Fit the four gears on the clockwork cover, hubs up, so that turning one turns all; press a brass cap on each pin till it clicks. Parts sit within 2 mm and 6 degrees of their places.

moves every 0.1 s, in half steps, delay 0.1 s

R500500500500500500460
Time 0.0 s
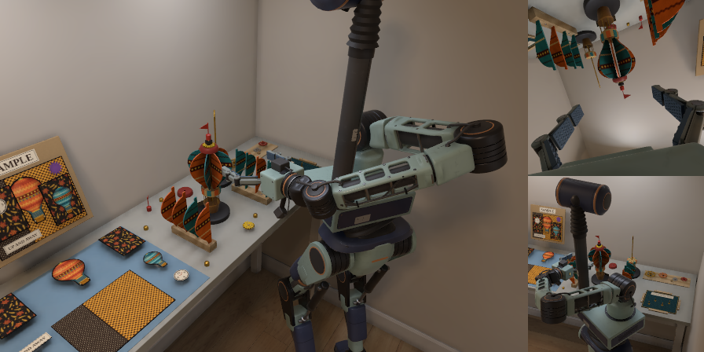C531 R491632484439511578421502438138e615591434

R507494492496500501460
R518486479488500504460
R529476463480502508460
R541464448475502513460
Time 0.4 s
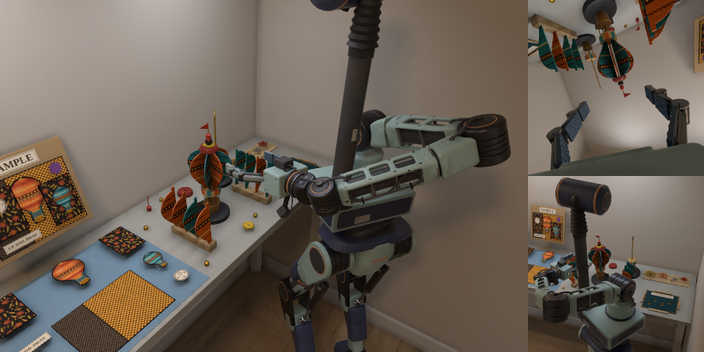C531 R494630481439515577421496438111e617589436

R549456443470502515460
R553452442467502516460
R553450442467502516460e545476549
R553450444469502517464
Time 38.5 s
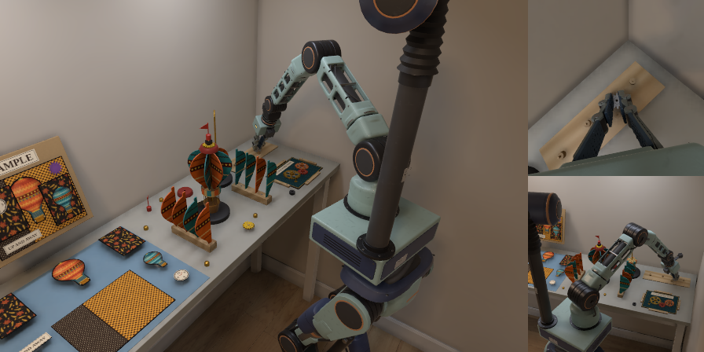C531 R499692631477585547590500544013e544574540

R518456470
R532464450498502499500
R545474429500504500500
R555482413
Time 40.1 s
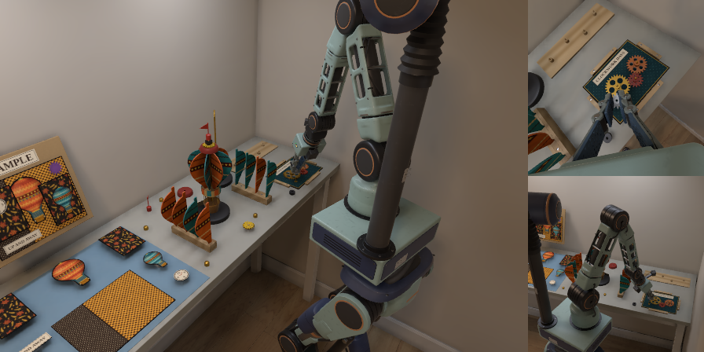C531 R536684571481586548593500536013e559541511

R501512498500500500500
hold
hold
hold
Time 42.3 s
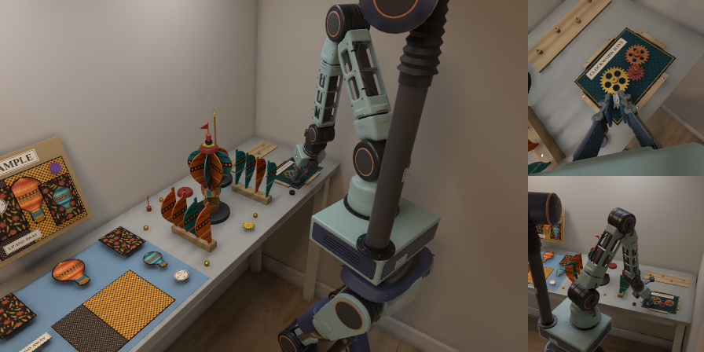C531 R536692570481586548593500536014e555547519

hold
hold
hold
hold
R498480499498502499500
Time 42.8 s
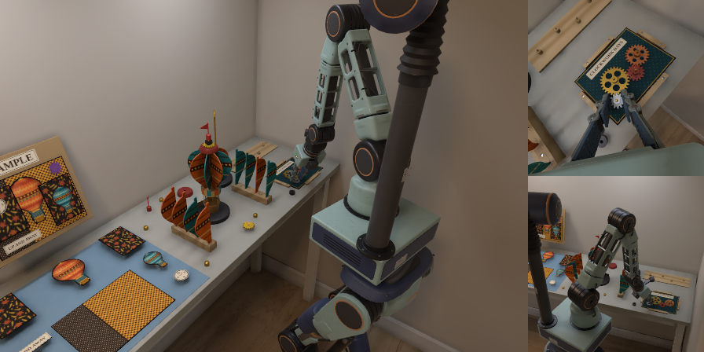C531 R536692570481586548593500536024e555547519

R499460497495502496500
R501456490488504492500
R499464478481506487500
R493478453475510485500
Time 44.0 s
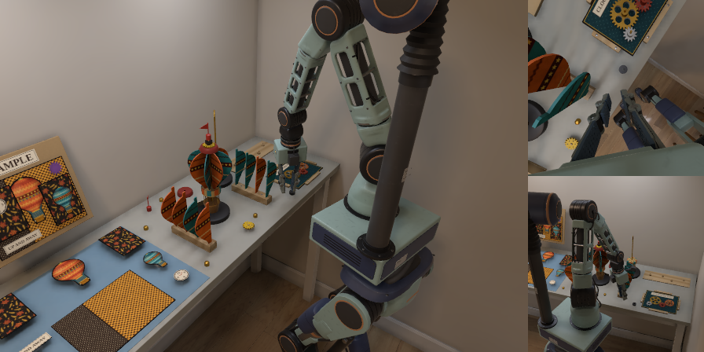C531 R523681532502599516597494523024e542536482

R417498438512490502500
R414502448518494508500
R416506455521498511500
R436516466522504516500
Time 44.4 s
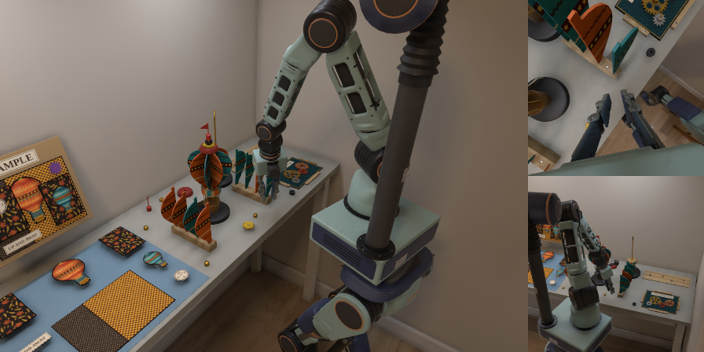C531 R505681519499596527596493527024e535539466

R459526478521506518500
R482530490516506514500
R495528496509506510500
R501518498
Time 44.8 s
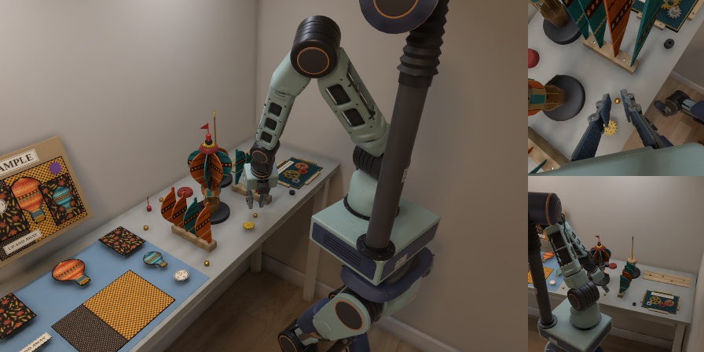C531 R497687514491591540598500522024e526547449

hold
hold
hold
R498514499
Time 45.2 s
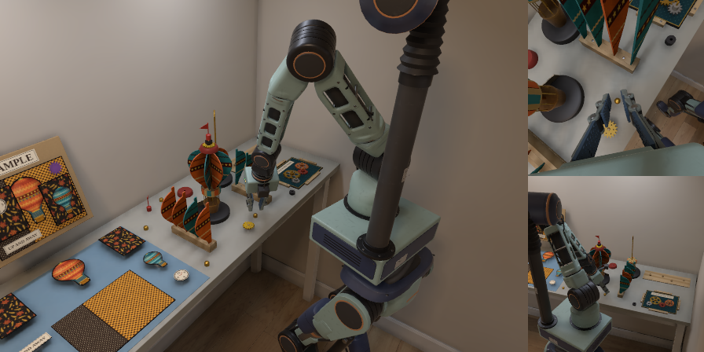C531 R497688514490591541598501521024e524548448

R496528499500498500500
R498530499
R500522500
R502512501
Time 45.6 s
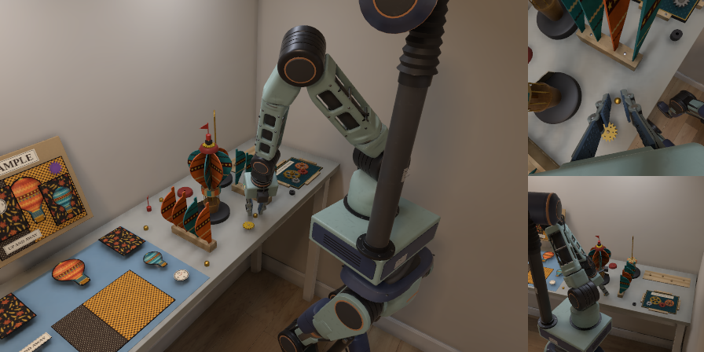C531 R497694514490591541598501522024e520551449

R500504500
hold
R500500500500500500476
hold
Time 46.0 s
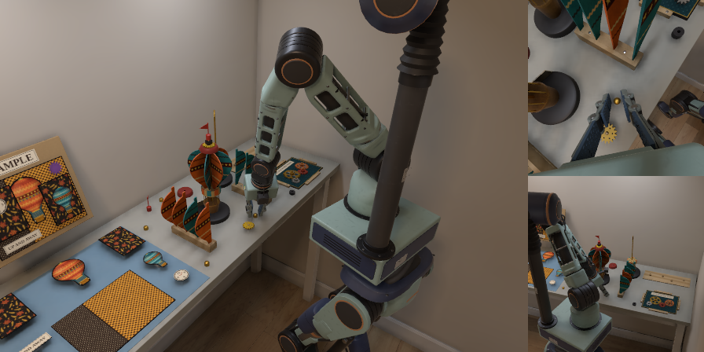C531 R497695514490591541598501522024e519552450

hold
hold
hold
hold
R502478501497500497500
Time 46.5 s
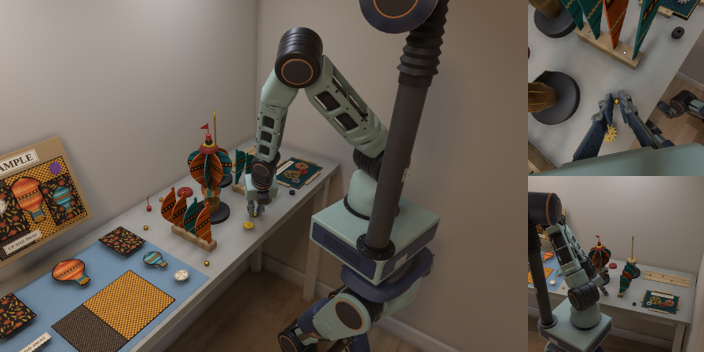C531 R497695514490591541598501522014e519552450

R509456505492500491500
R527448513485498487500
R544448525482498484500
R564456541482498484500
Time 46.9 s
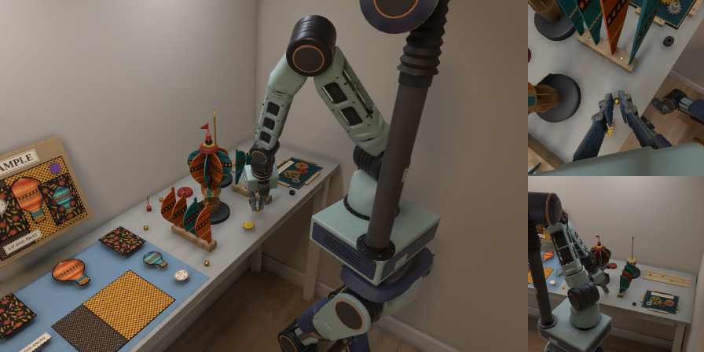C531 R500687515495593535597497523014e526545454

R577468553484498484500
R580482563489500490500
R576492570493502496500
R571500579
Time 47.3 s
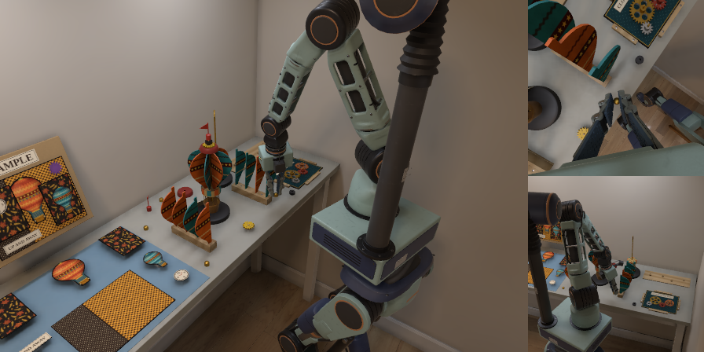C531 R516679527504597524596490525014e537537470

R566504586502502501500
R556506591505504504500
R548506594508504507500
R540508602514502509500
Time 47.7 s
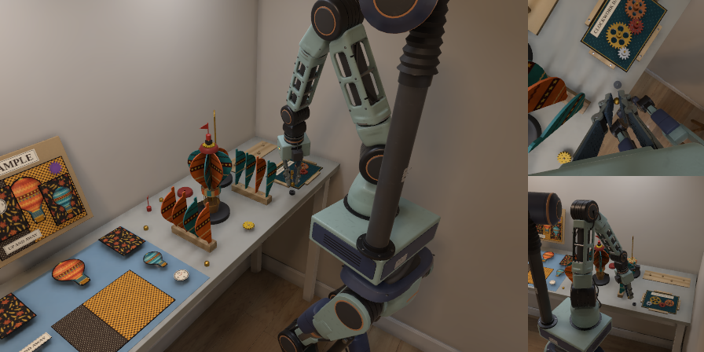C531 R530680545503597524597491523014e542537485

R534508604516502510500
R529504603515500511500
R527502602513498511500
R528502598511496510500
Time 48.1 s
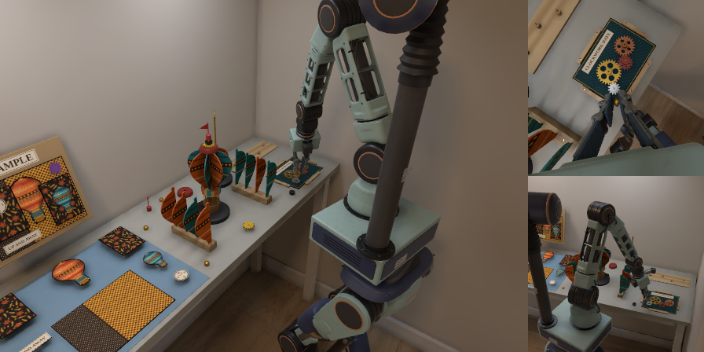C531 R538681567497594533598495522014e549539502

R524506584510494508500
R518514561508492507500
R512524540506494506500
R506526521505496504500
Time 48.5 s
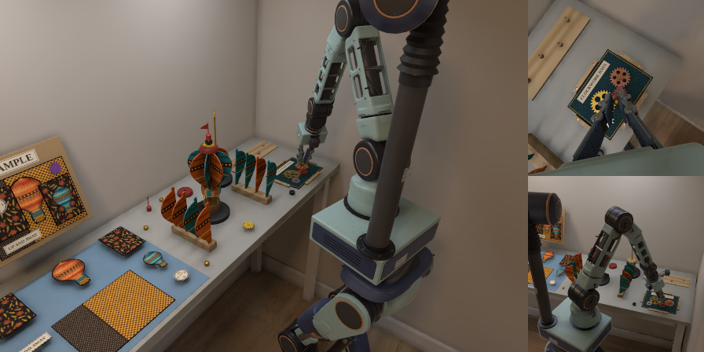C531 R544683585490591539597499526014e561543516

R503520505
R501510498
hold
hold
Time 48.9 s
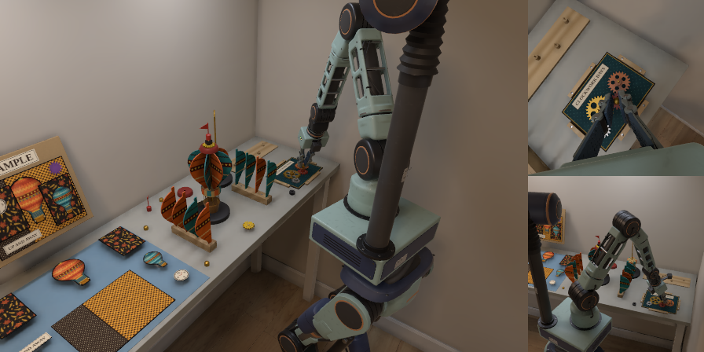C531 R545687588488590541596500528014e564546521

hold
R502502501
R502504501
R500506500
R500506500
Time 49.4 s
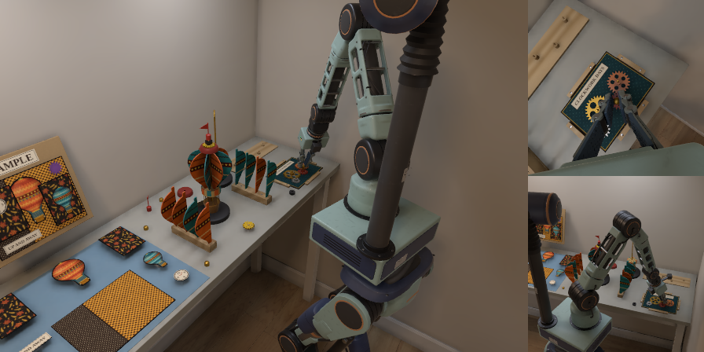C531 R545688588488590541596500528014e564546521

R500508500
R500508500
R500506500
hold
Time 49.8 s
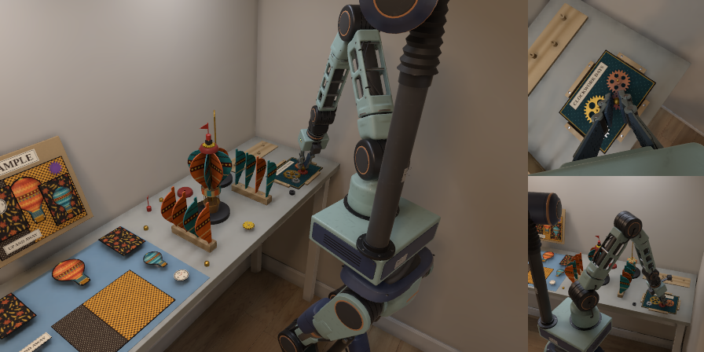C531 R545690588488590541596500528014e564547523

hold
R500502500500500500510
R500502500500500500507
hold
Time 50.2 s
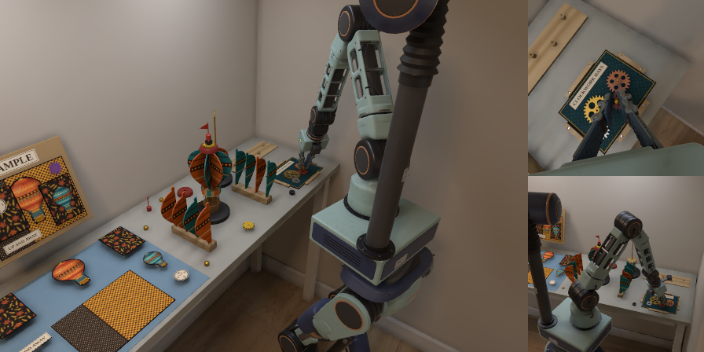C531 R545690588488590541596500528019e564547523

hold
R500498500
R499486504
R497474508
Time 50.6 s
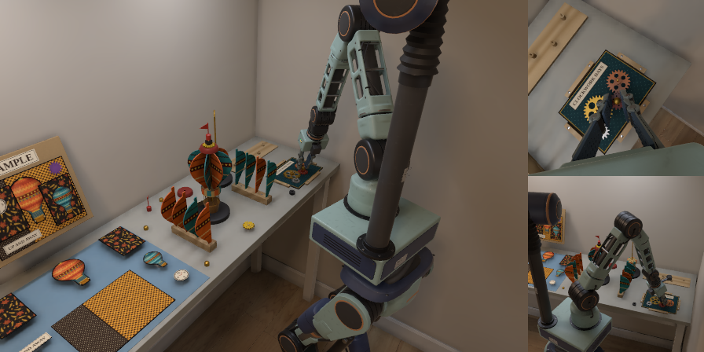C531 R545690588488590541596500528021e564547523

R498480506
hold
hold
R502500501500500500479
hold
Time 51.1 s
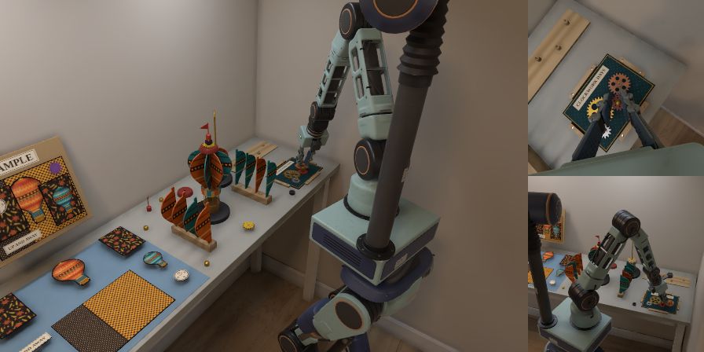C531 R544686589488590541596500528021e564546521

hold
hold
hold
hold
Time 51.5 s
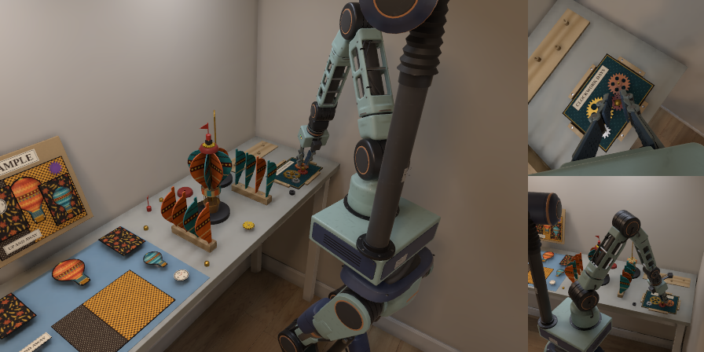C531 R545686589488590541596500528020e564546521

hold
hold
R500502500
R500506500
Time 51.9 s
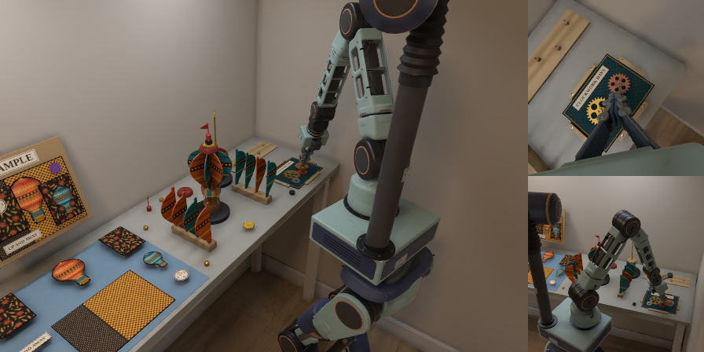C531 R545686589488590541596500528000e564546521

R498512499
R499514497
R501518496
R501524496
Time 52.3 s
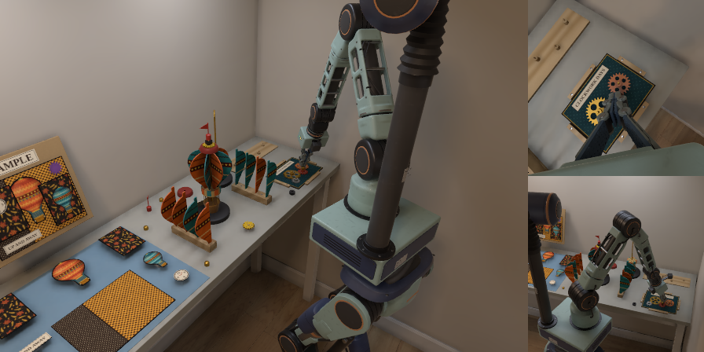C531 R545687589488590542596500527000e564546522

R502528494
hold
hold
R500514494
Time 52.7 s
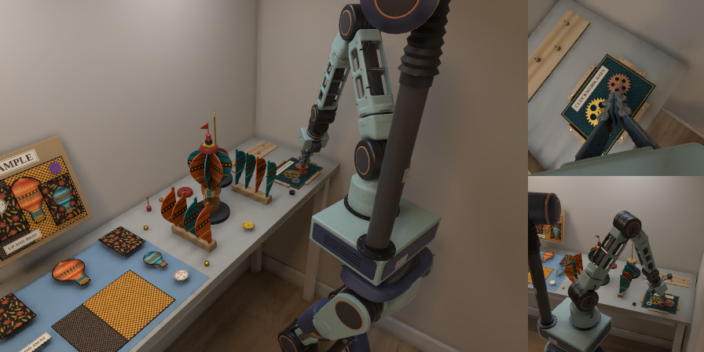C531 R545688589488589543596500528000e564547522

R501502492494498498518
R499488489493496496500
R499474483492494493500
R494470466489492490500
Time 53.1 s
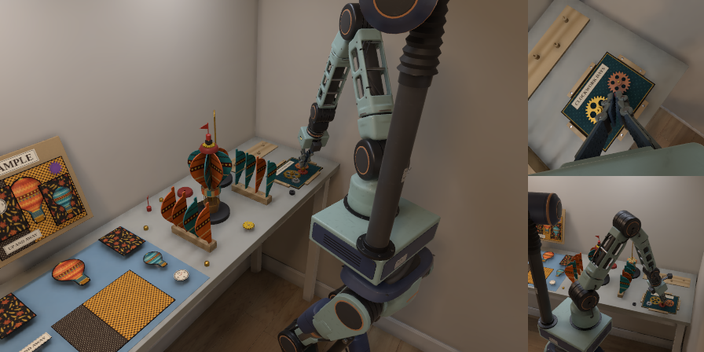C531 R545687588489591540596499529009e564546521

R489478444487488487500
R483486420487488487500
R478494404487488487500
R473498398487488487500
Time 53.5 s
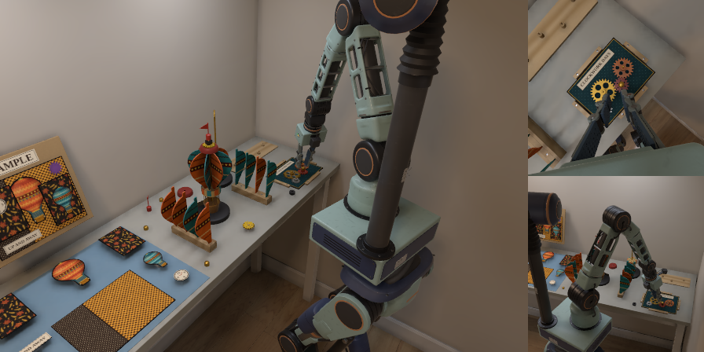C531 R542682576493595531593494537024e558540510

R471498399489490488500
R466496402491490490500
R459494404490488492500
R452490406492488493500
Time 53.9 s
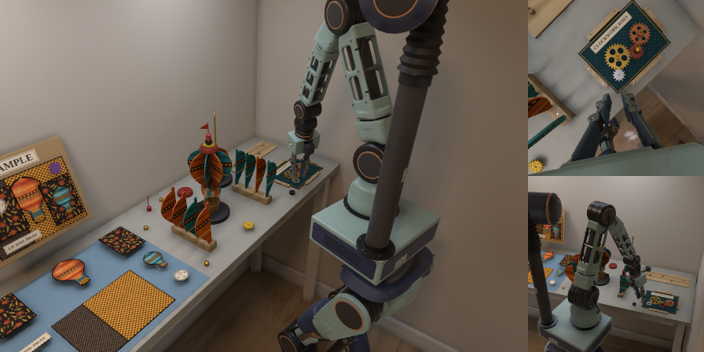C531 R535681554499597523589490545024e551537497

R446488410494488494500
R441486413495488496500
R436486413494488498500
R436488413494486498500
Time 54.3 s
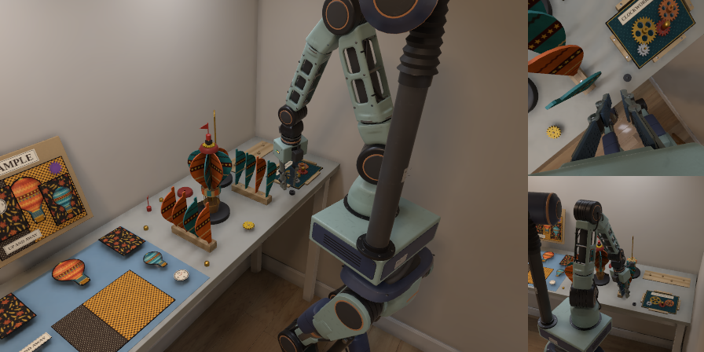C531 R523678534501598519584489553024e548534484

R436494415496486501500
R436500415497484503500
R436506415498484506500
R438510416499486508500
